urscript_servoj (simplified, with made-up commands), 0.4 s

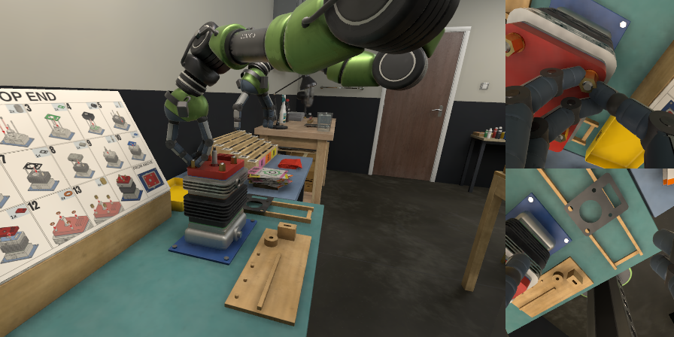R joints 14 10 98 39 -96 110, 539 -266 266, 0 0 -100, -44 -90 0, 105, tips 0 -62 146, 12 61 147, -12 61 147. L joints -30 22 71 -29 -74 -122, 583 -17 206, -9 -4 -100, 91 41 -9, 0, tips 0 8 143, 12 -12 147, -12 6 140. Torso joints 844. Base. Camera 252 468 354, 35 -90 -27, -93 -37 4
right: servoj([0.2473, 0.1658, 1.7155, 0.6836, -1.6784, 1.9248])
right: rq_move(42)
right: set_thumb([0.000, -0.062, 0.146])
right: set_index([0.012, 0.061, 0.147])
right: set_middle([-0.012, 0.061, 0.147])
left: servoj([-0.5168, 0.3892, 1.2446, -0.5012, -1.2834, -2.1367])
left: rq_move(255)
left: set_thumb([0.000, 0.008, 0.143])
left: set_index([0.012, -0.012, 0.147])
left: set_middle([-0.012, 0.006, 0.140])
set_torso([0.844])
set_base([0.000, 0.000, 0.0000])

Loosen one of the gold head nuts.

right: servoj([0.2484, 0.1632, 1.7196, 0.6843, -1.6796, 1.9247])
right: rq_move(41)
left: servoj([-0.4851, 0.4741, 1.1311, -0.4943, -1.5411, -1.6949])
left: set_thumb([0.000, -0.017, 0.128])
left: set_index([0.012, 0.015, 0.133])
left: set_middle([-0.012, 0.018, 0.133])
set_base([0.000, 0.000, -0.0002])
